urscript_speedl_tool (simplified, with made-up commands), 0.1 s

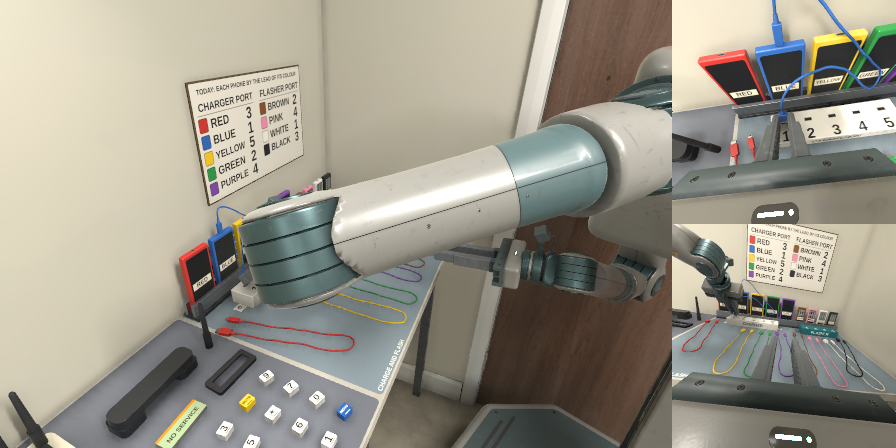R 238 457 735, -86 10 50, 50 -1 87, 26. L -208 503 712, -65 69 32, 44 0 90, 15. Base. Camera 569, -1 46 89, 100 1 0

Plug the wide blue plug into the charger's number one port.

right: speedl(in_tool([0.000, 0.000, 0.000, 0.00, 0.00, 0.00]), a=5)
right: rq_move(204)
left: speedl(in_tool([-0.017, 0.004, 0.011, 0.00, 0.00, 0.00]), a=5)
left: rq_move(255)
set_base([0.000, 0.000, 0.00])
